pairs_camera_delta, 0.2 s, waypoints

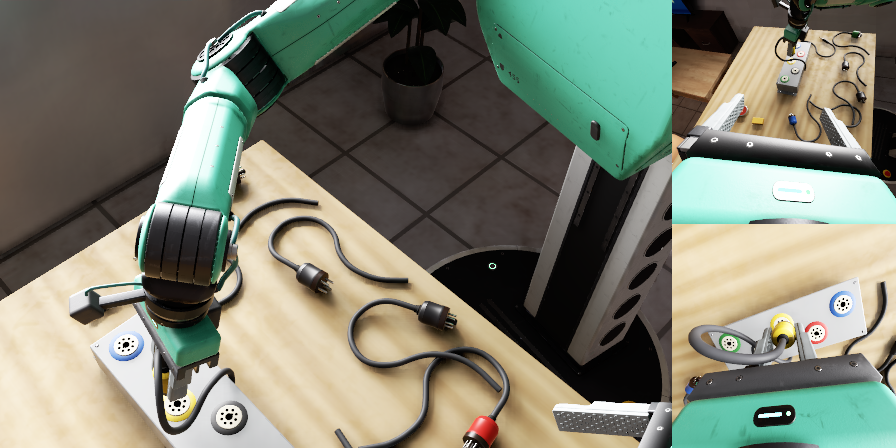R -186 169 862, -21 72 66, -55 -64 54, 31. L 151 178 563, -75 10 66, 56 -43 71, 110. Camera 879, 0 -64 -77

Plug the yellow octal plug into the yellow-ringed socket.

R: position x=+2 y=+12 z=+5 rotation rx=-0.3 ry=+10.6 rz=+12.6 grip=-30 | L: position x=+0 y=+0 z=+0 rotation rx=-0.1 ry=+0.0 rz=+0.0
